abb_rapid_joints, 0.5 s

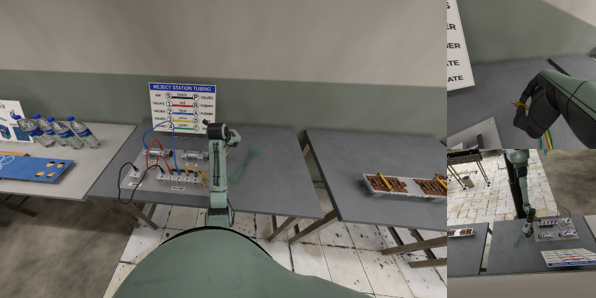R joints 13 26 110 -20 -102 52, 667 -182 127, 26 15 -95, 36 -93 -5, 0, tips 23 41 128, 25 65 130, 8 54 76, -13 52 68. Torso joints 608. Base. Head -15 48. Camera 106 -20 737, 65 -17 -74, -26 -97 0
MoveAbsJ [13.3,26.2,110.3,-19.5,-102.4,51.5], vmax, fine, tool0;
g_MoveTo 0.0;
Set_thumb [22.7,41.0,128.3];
Set_index [25.4,65.1,130.3];
Set_middle [8.0,53.7,75.9];
Set_ring [-13.5,52.1,67.6];
Set_torso [608.0];
Set_base [0.0,0.0,0.0];
Set_head [-14.8,47.9];

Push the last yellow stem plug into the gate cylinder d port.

MoveAbsJ [15.8,35.2,105.1,-4.9,-106.9,24.0], vmax, fine, tool0;
g_MoveTo 0.3;
Set_thumb [25.8,63.5,115.9];
Set_index [29.4,44.6,115.9];
Set_middle [8.1,54.2,75.4];
Set_ring [-13.5,52.1,66.6];
